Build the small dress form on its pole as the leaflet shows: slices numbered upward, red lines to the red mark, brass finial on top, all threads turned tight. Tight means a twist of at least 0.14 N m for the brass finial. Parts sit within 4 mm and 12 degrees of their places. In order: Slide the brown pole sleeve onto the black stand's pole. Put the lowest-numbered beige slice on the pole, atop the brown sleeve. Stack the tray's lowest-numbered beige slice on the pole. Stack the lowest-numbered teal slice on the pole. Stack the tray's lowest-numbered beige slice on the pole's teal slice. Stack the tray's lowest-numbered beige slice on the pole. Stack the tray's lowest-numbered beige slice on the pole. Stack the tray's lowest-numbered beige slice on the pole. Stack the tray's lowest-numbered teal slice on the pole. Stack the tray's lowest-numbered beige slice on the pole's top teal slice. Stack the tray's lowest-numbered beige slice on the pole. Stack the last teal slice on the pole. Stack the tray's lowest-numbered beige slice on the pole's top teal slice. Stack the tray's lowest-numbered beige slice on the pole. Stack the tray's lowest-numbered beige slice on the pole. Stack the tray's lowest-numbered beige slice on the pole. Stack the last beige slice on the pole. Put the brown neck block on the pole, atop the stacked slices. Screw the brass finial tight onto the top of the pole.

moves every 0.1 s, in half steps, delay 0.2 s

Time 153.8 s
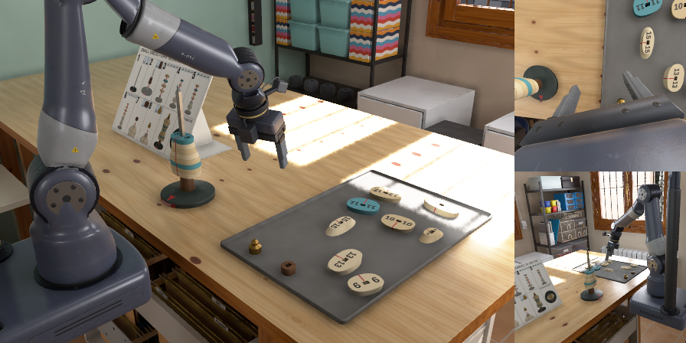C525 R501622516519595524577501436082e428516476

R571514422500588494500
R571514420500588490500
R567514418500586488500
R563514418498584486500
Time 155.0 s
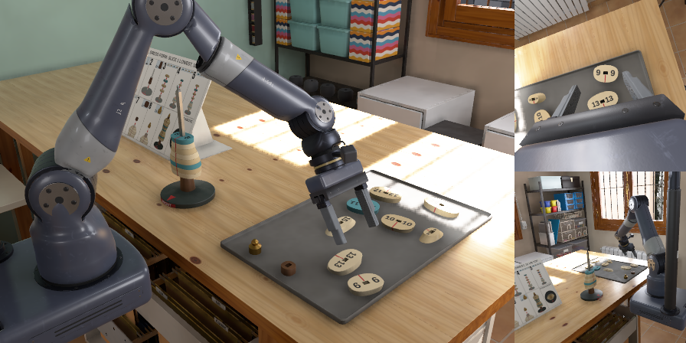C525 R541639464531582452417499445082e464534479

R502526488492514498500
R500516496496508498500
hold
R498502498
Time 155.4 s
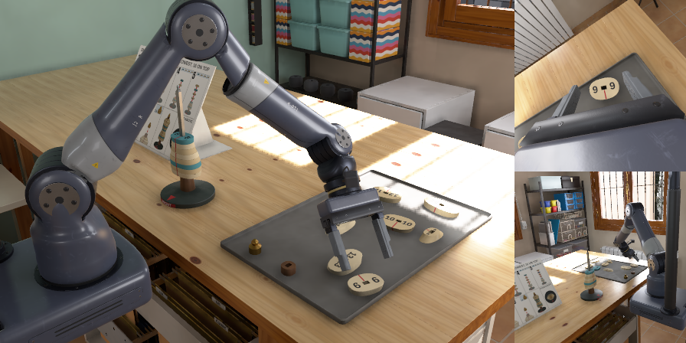C525 R543647458524577441408499461082e471541481

hold
hold
hold
hold
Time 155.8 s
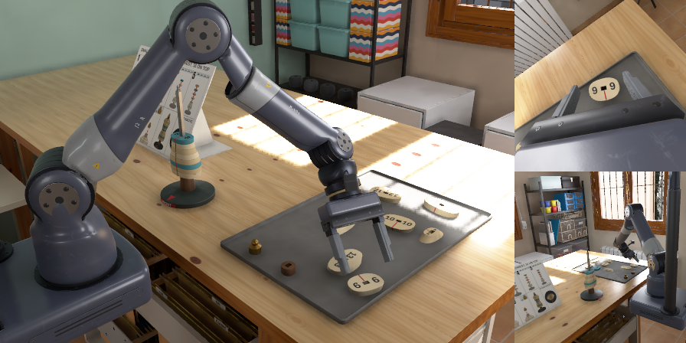C525 R543648458524577440408499462082e472541481

hold
hold
hold
R498498500
hold
R498498502
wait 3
R498516498
R498534498
R498542498
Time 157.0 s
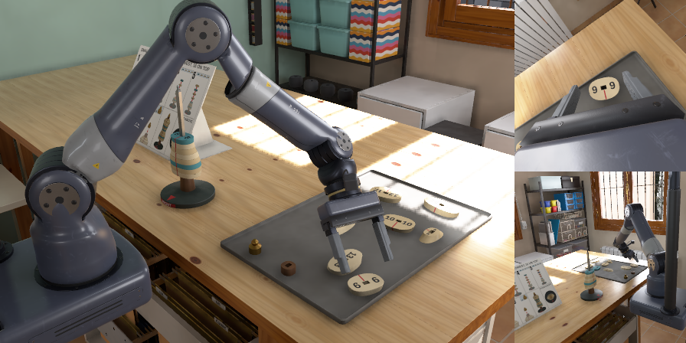C525 R543649459524577440408499462082e472542481

R500538500
R498526500
R498514500500500500481
R498506500
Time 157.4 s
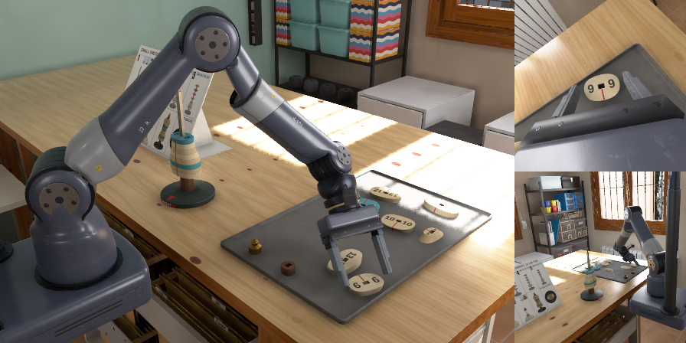C525 R543657458524577440408499462082e476546482

hold
hold
hold
hold
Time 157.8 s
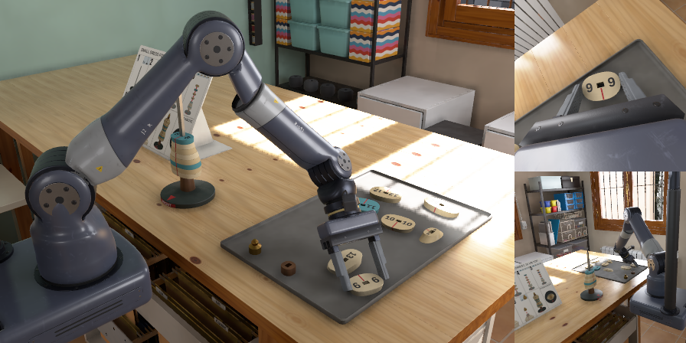C525 R543658459524577440408499462069e477547482

R498498498500500500494
R498488498
R498474500
R498462500
R496452504
R479442521
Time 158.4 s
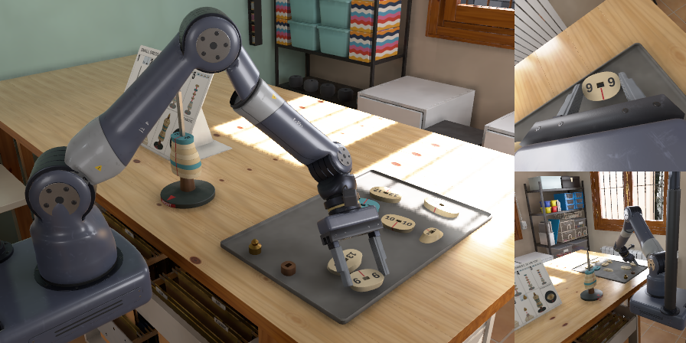C525 R543652459524577440408499462069e474544482

R461436543500498500500
R444430562502490500500
R433424576502482502500
R427424580504470502500
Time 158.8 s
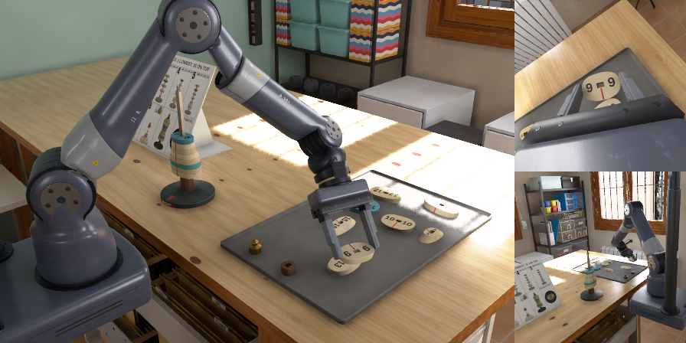C525 R534637469527577442410499457069e463534484

R425424584504458504500
R425428584504452504500
R425430586504446504500
R423432587504442504500
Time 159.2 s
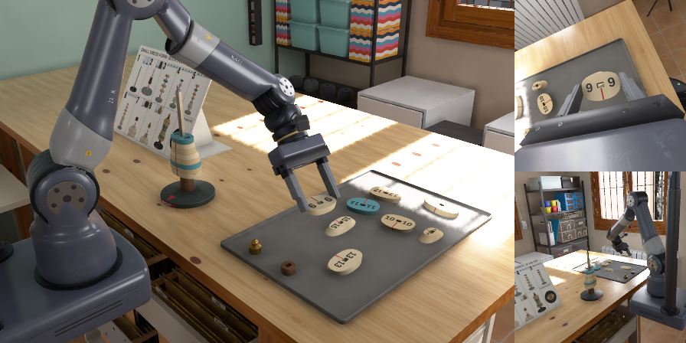C525 R520623485540579453425499434069e439521484

R421434585504440504500
R421436587502438504500
R419438587500436502500
R417438589500434502500
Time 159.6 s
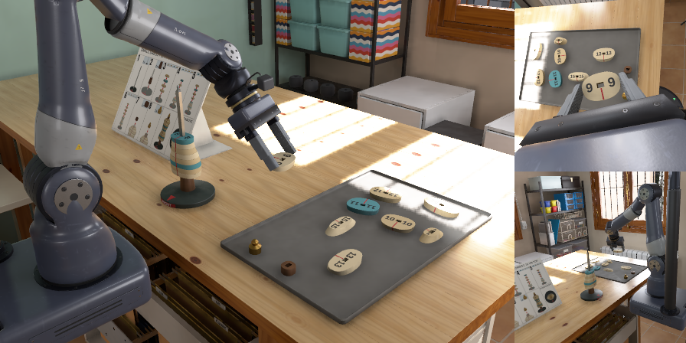C525 R502608505554581476461499408069e415514474

R415438589502434502500
R415440589502436500500
R415442589502436498500
R415444591502438498500
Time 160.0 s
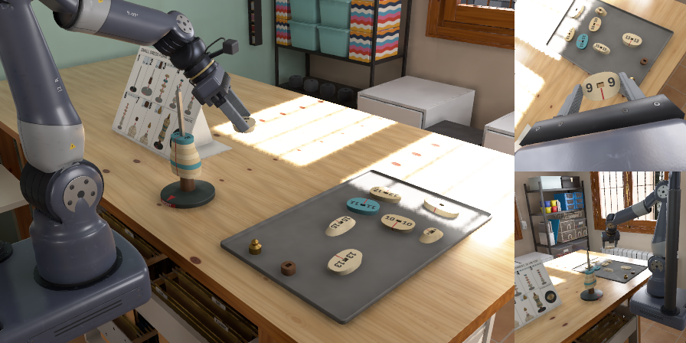C525 R484595524559581505509499400069e401514460

R413446595502440496500
R411454595502446496500
R413462593504450496500
R425480584504460498500
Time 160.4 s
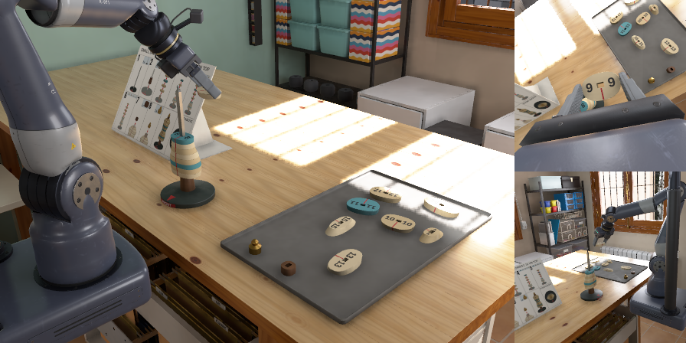C525 R462583546553578533554499416069e400515451

R442498566502470498500
R458510547502480500500
R473512529502488500500
R485510518
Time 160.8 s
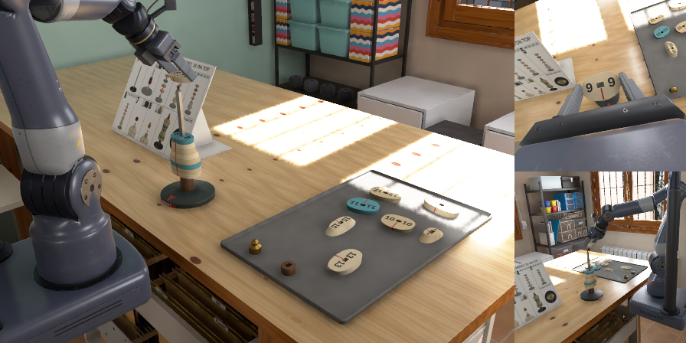C525 R451582558546577543569499428069e404514453

R494504508500496500500
R500500502
hold
R500500500
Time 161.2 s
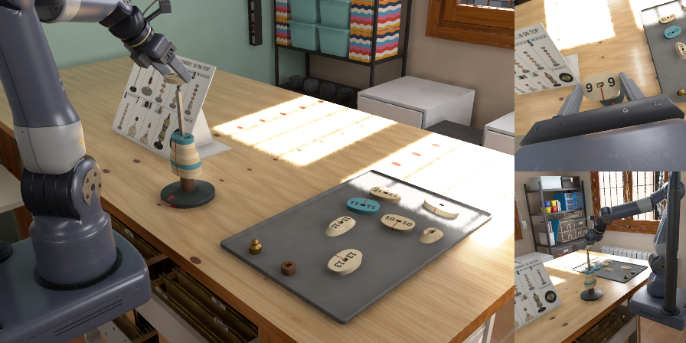C525 R449584561545577545572499430069e404514455

hold
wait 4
R502500498
R504500498
hold
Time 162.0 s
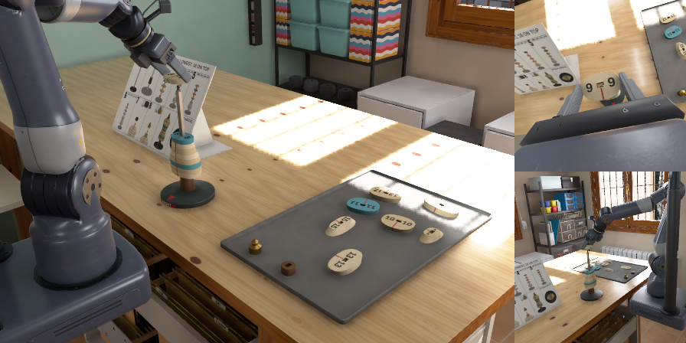C525 R449584561545577545572499430069e404514455

hold
hold
R500502498
R500506498
R502510498
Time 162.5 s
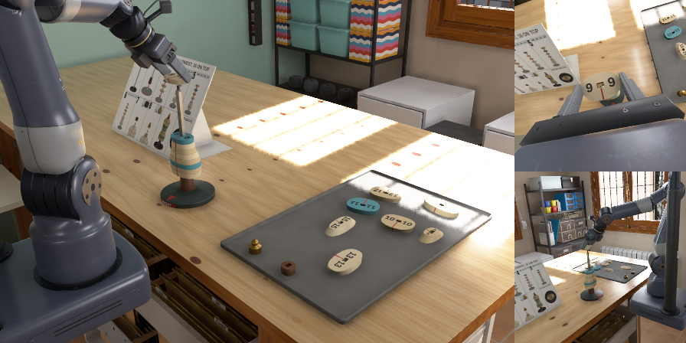C525 R449584561545577545572499430069e404514455

R502510500
R500510500
R500510498
R502512498
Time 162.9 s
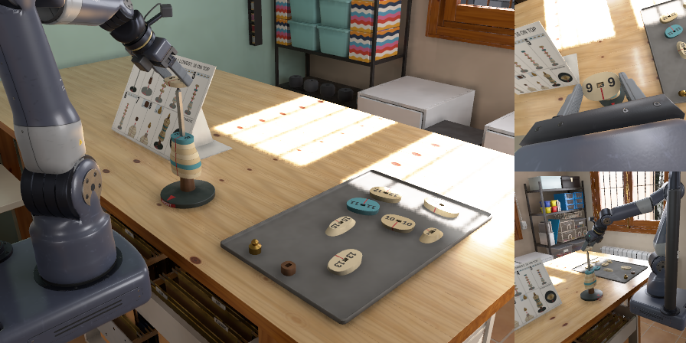C525 R449586561545577545572499430069e404514456

R502512498
R500512498
R500510500
R500510500
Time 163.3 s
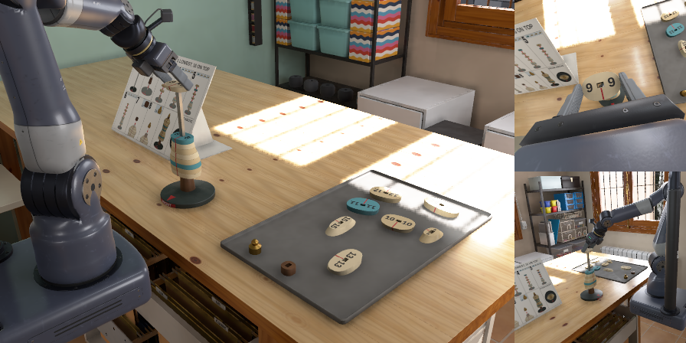C525 R449589561545577545572499430069e405514457

R500510498
R502508498
hold
hold
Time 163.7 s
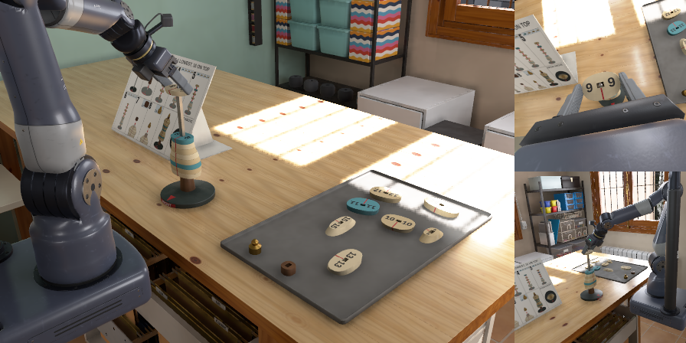C525 R449591561545577545572499430069e405514458

R500526500
R500556500
R502580500
R502590500502500500500
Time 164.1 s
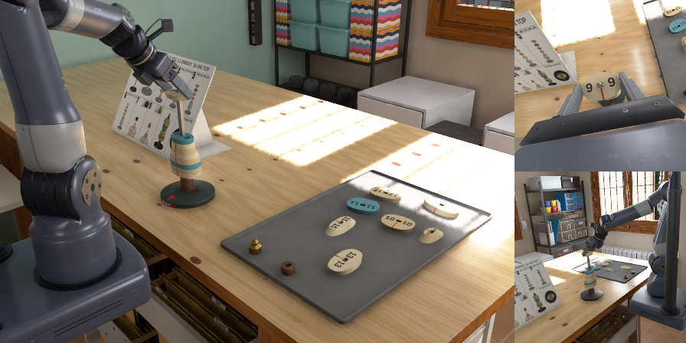C525 R449597561545577545572499430069e406514461

R502580500
R502560500
R502538498
R502522498
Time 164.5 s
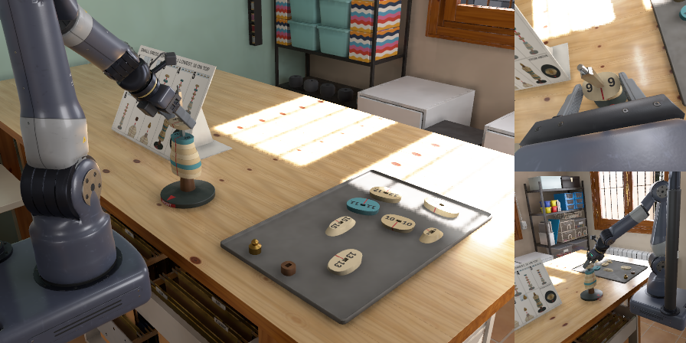C525 R449615560545577545572499430069e408513471

R500512500
R500506500
hold
R502500498
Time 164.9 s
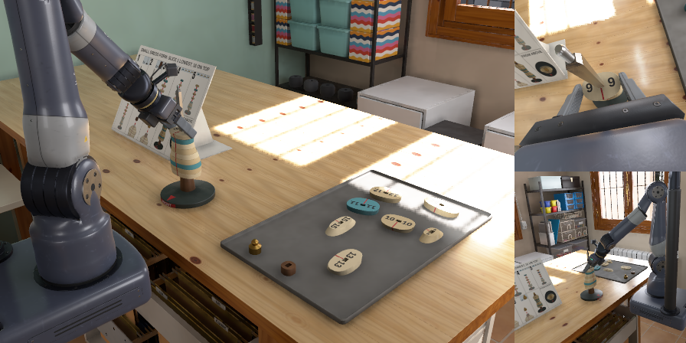C525 R449618560545577545572499430069e409514474

hold
hold
R502500498500500500515
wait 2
R500500500
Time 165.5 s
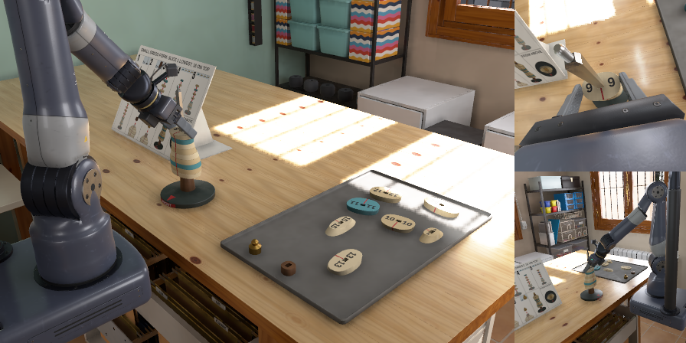C525 R449618560545577546572500430083e409514474

R498496498
R496486494
R488478486
R479474477
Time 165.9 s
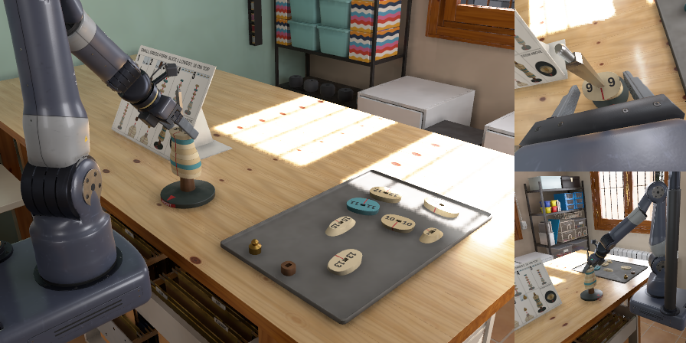C525 R448616560545577545572499430084e408513473

R479474459
R490476438
R521484421498506502485
R559496410498518502500
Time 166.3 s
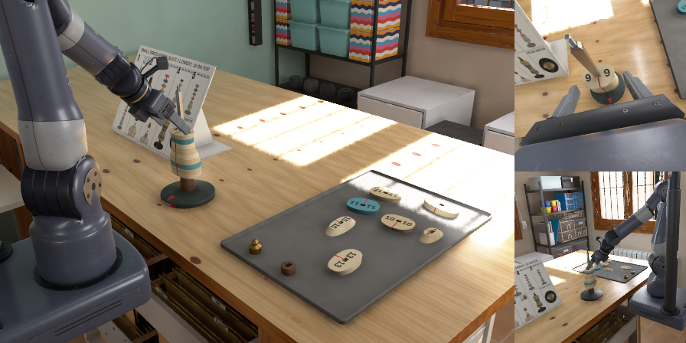C525 R445611549545577545571500430084e405514459

R591508417498530502500
R610512434498540504500
R622516448496546504500
R628520456496550502500
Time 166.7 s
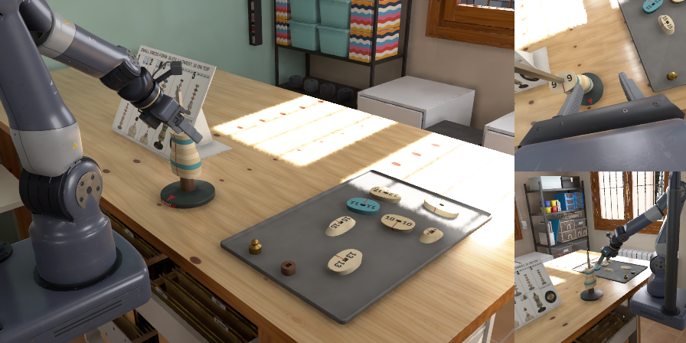C525 R465612533552579533553501415069e400515454

R631522462498554502500
R629522470500558500500
R627526474498558498500
R629528476498558498500
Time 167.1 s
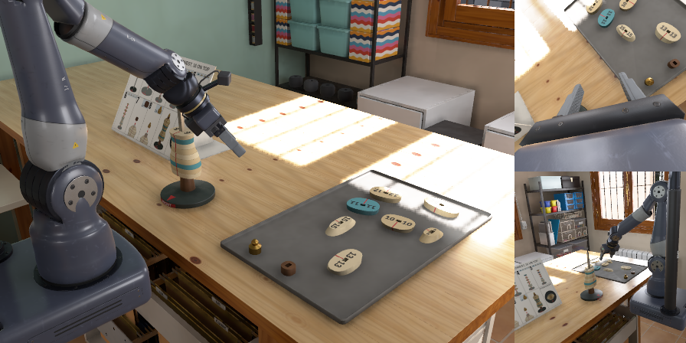C525 R489616526558580512520500402069e411513472

R629530478500558498500
R627534478500556496500
R625536480498552496500
R625540480498550496500
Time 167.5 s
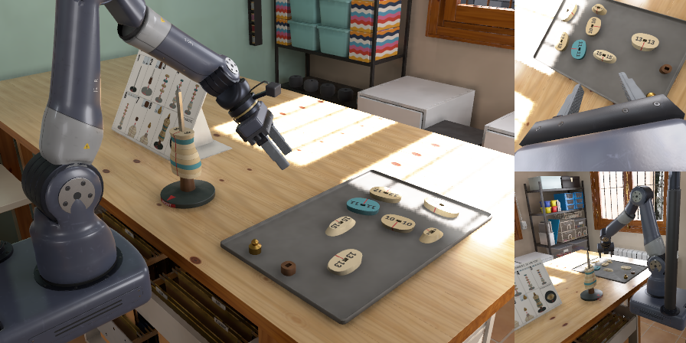C525 R520624521558580483473499404069e433520489

R621542482498546494500
R619544482498540494500
R621548482498530494500
R619552482498516496500
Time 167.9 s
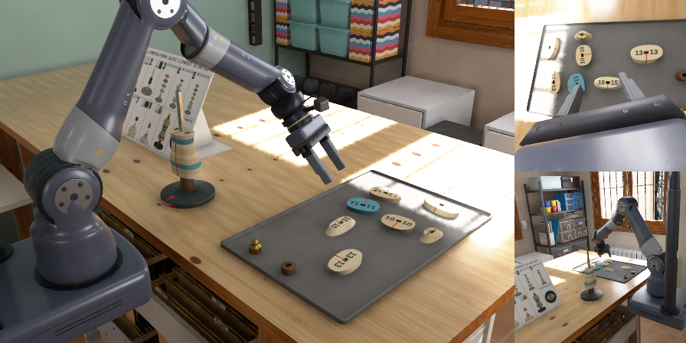C525 R543632518552578465446499416069e456535500

R605552481
R587546485
R562536488500500498500
R540528493
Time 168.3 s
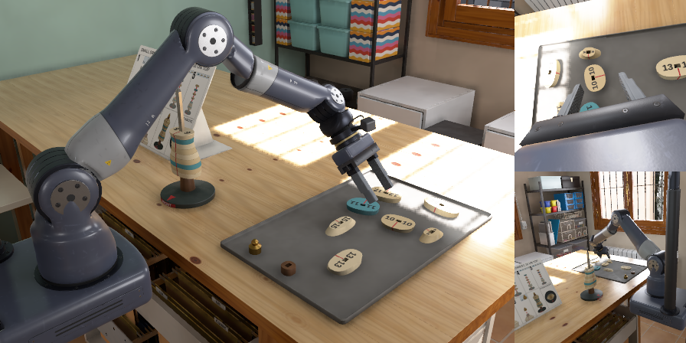C525 R565643514550577461440498420069e473552503

R524520497
R512512498
R504506498
hold
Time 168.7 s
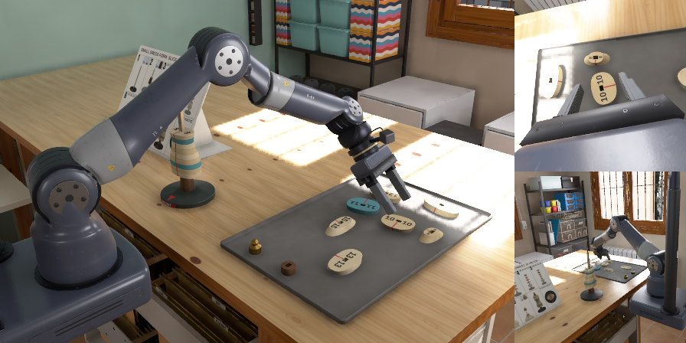C525 R572648513550577461440499420069e477558503

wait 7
R498498498
R496498498
hold
hold
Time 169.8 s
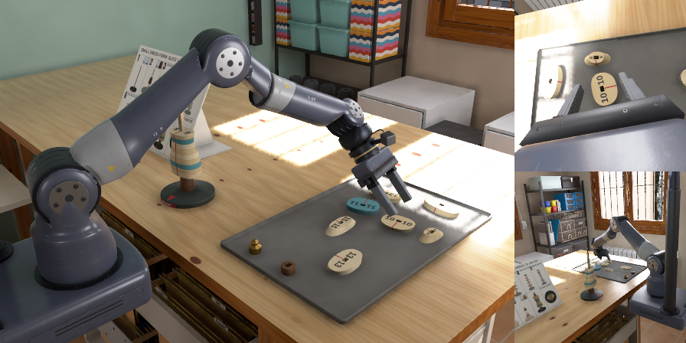C525 R572648513551577461440499420069e477558503

hold
R498516500
R498534500
R498540498
R498536498
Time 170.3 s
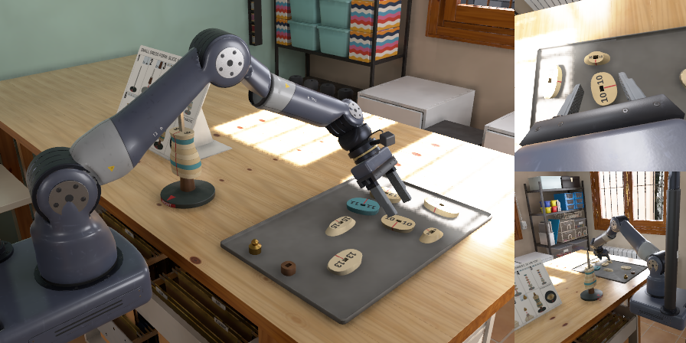C525 R571652513550577461440499420069e478560504

R498526498
R498514500500500500481
R498506498
hold
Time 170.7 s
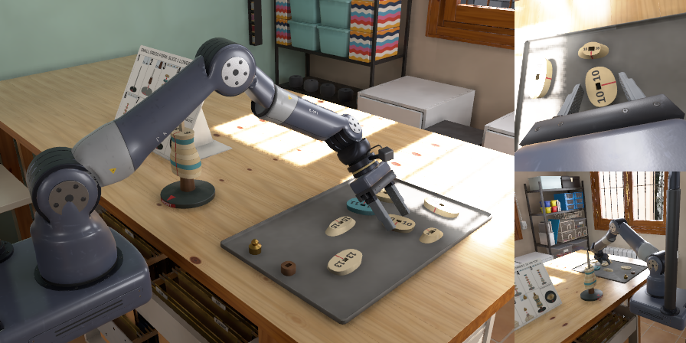C525 R571658513550577461440499420069e480563504

hold
R498496500
R498486500
R500474500
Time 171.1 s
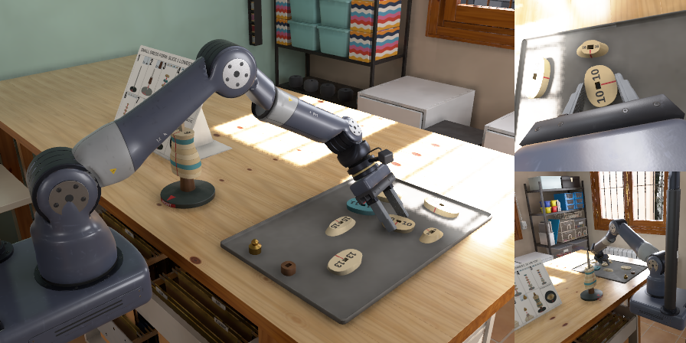C525 R571658513550577461440499420055e480564504

R498462498
R494452500
R472442507
R443438518
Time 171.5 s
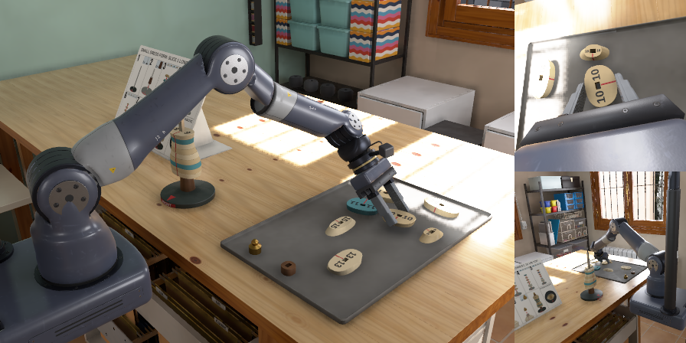C525 R571651513551577461440499420055e478559503

R419432527
R405428533
R397426537
R397428537
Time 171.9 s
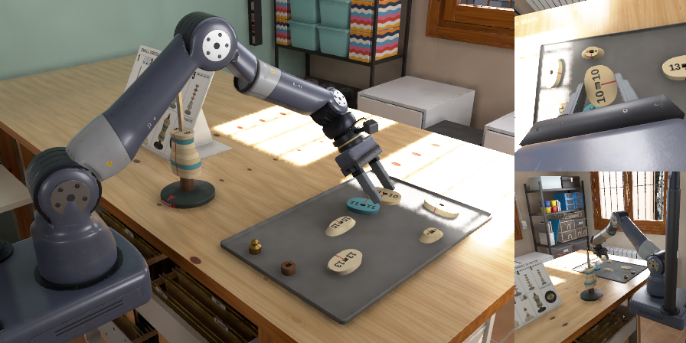C525 R558638518551577461440499420055e465544504

R397430539
R395432541
R395432543
R395432543
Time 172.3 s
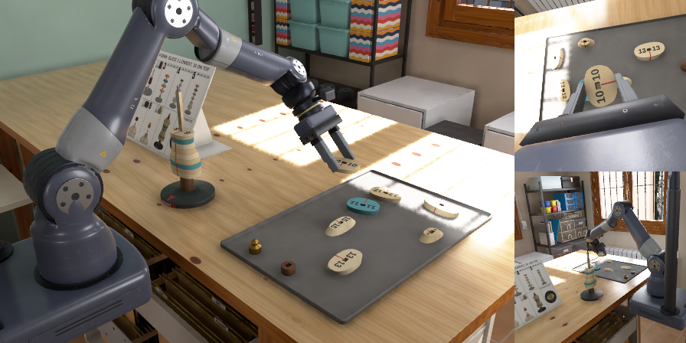C525 R536623526551577461440499420055e448531503

R395434543
R394434545502502502500
R395436543508504508500
R397438541512504514500
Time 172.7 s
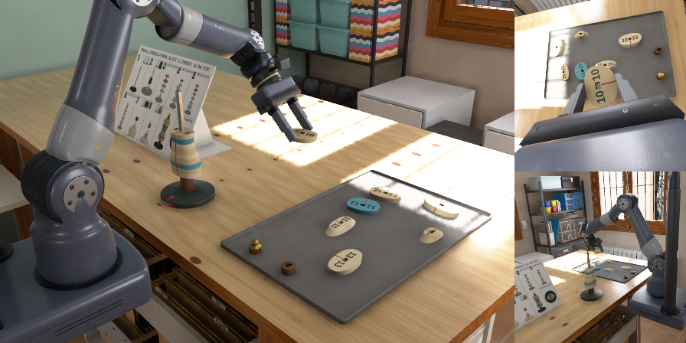C525 R513608536551577461440499420055e433523500

R397438539511506516500
R393438538511508516500
R389442536508508510500
R387446536502508502500
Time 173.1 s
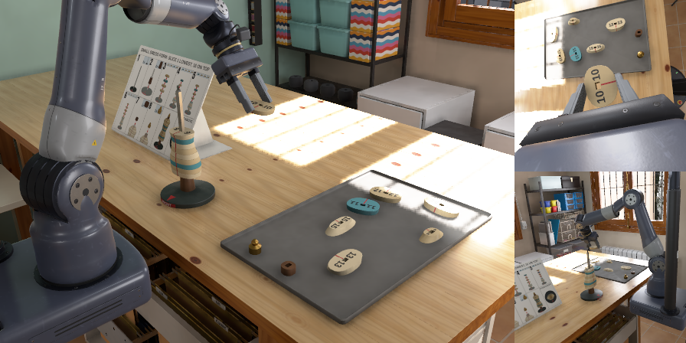C525 R490594545542584465437500422055e423519495

R387454534494510496500
R385462532488508492500
R399480529488506490500
R423496523490506490500
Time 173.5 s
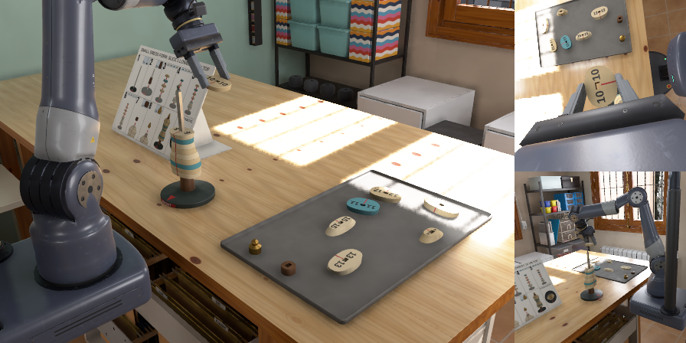C525 R465583553541583462432500426055e415518496

R449506516492504492500
R466508511494502496500
R482508503
R492504502498500498500
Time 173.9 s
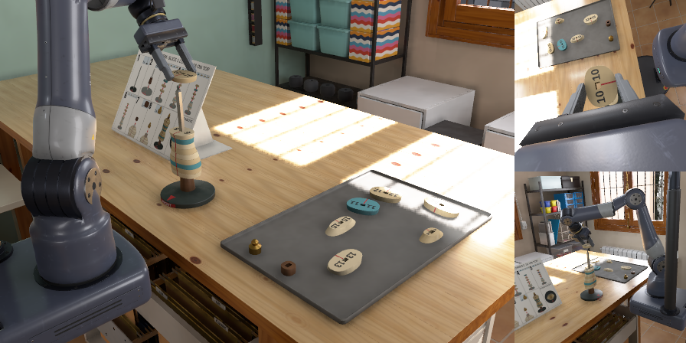C525 R449583558546577455430499428055e412520502

R498502498500500498500
R500500498
hold
R500498498
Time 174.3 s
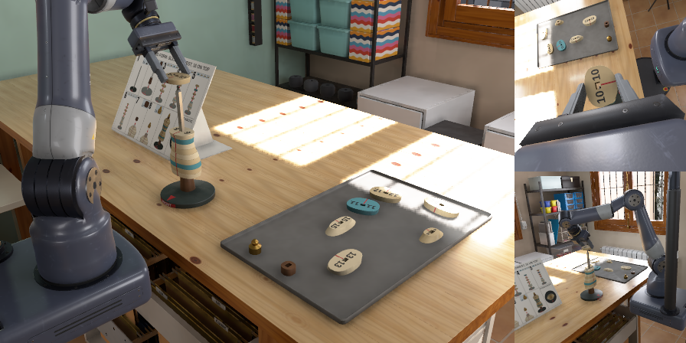C525 R448583558546576454430500428055e411520502

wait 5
R502500496
hold
hold
hold
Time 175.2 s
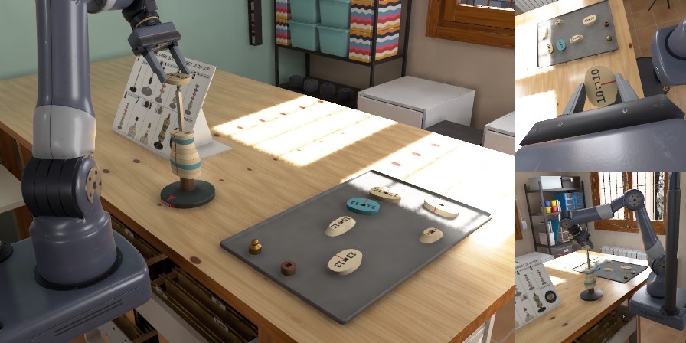C525 R448584558546576454430500428055e411520502

R502500498
R502506498
R502510498
R502510498
R500510496
R500510496
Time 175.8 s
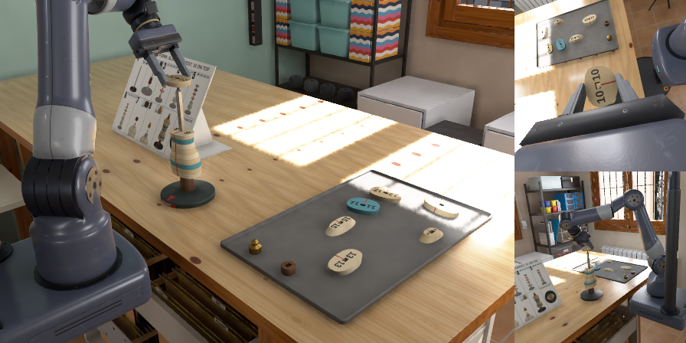C525 R448586558546576454430500428055e412520503

R500510498
R500510498
R500510498
R502510498
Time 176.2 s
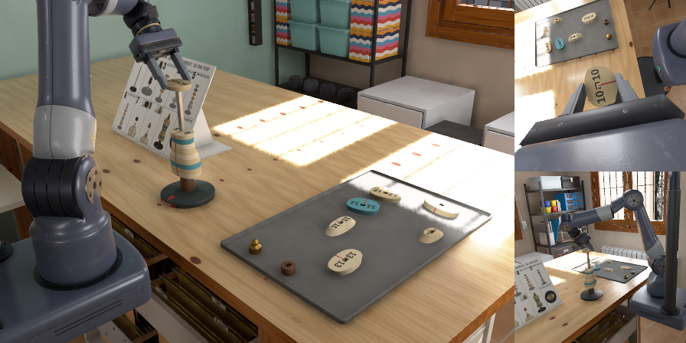C525 R448588558546576454430500428055e412521503

R502510496
R500510496
R500508496
R502496496
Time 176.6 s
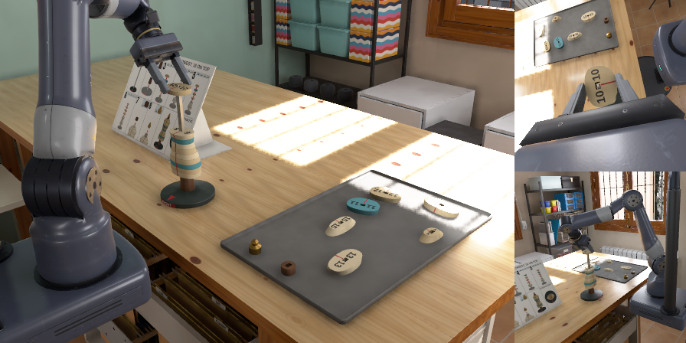C525 R448591558546576454430500428055e412521504

hold
hold
hold
hold
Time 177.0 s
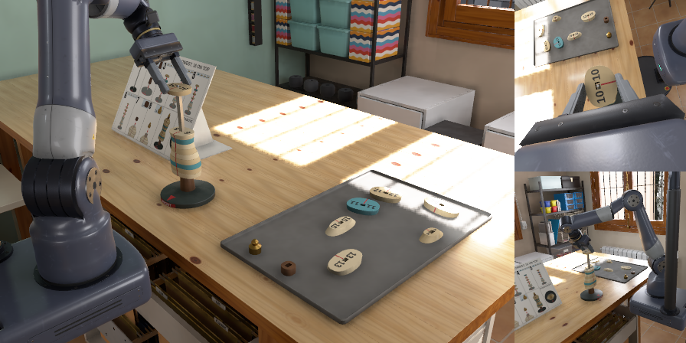C525 R448590558546576455430500428055e412521504

hold
R500522498
R500548498
R502572498
R502582498
R502576496
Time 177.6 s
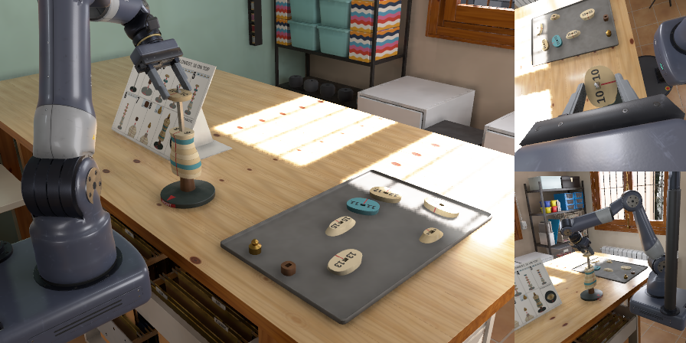C525 R448599558546576454430500428055e412522507

R502558496
R502538496
R502522496
R502512496
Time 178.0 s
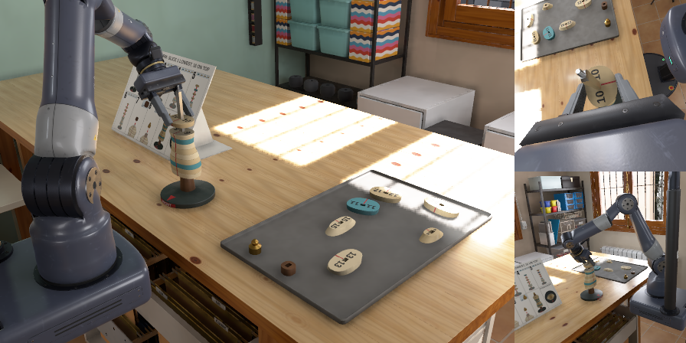C525 R448613558546576454430500428055e413525512

hold
R502500496
hold
hold
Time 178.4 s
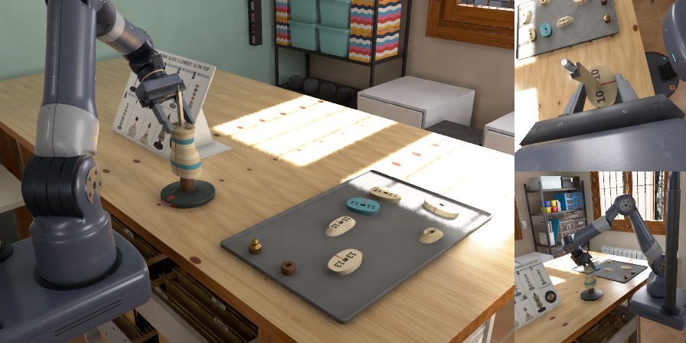C525 R448614558546576454430500428055e413525512

R500498498
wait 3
R502500498500500500515
hold
hold
R500498496
R498494498
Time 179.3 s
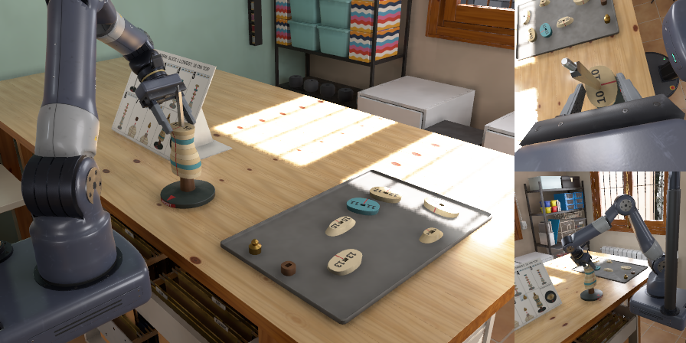C525 R448615558546576454430499428070e413525513

R496488502
R490482508
R481476515
R475464521502500502500
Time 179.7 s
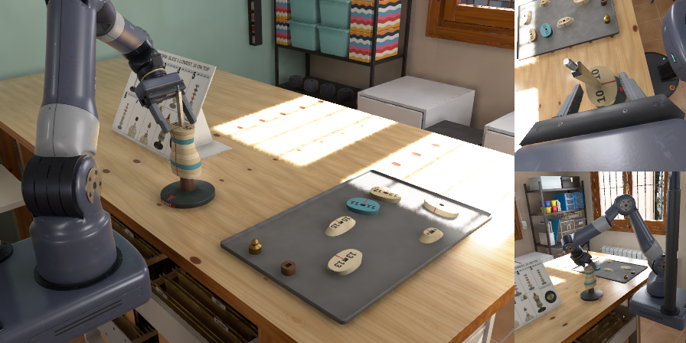C525 R447612559546576454430499428070e412525513

R475442523504498504500
R484420513504498504500
R506398496506498506500
R535394481508496508500
